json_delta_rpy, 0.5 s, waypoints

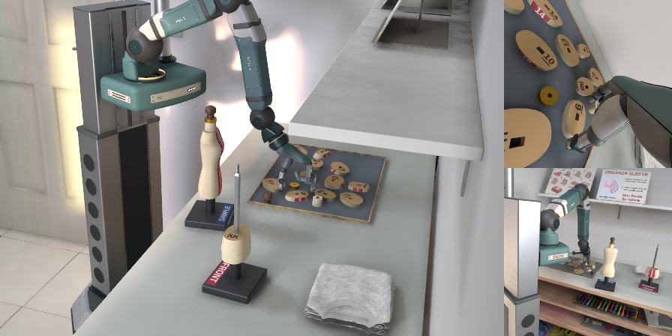R 559 159 40, 16 -20 -97, 81 59 2, 54, tips 15 -1 124, 15 93 126, 6 44 74. Base. Camera 1542 -1178 861, -60 68 -42, 74 67 3

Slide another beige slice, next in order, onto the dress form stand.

{"arm": {"position": {"x": -0.2, "y": 0.0, "z": 0.5}, "rotation": {"roll": -20.2, "pitch": -14.0, "yaw": 25.4}, "thumb": {"thumb_x": 0.0, "thumb_y": -0.1, "thumb_z": 0.0}, "index": {"index_x": 0.0, "index_y": 0.2, "index_z": 0.0}, "middle": {"middle_x": 0.0, "middle_y": 0.1, "middle_z": -0.3}}}
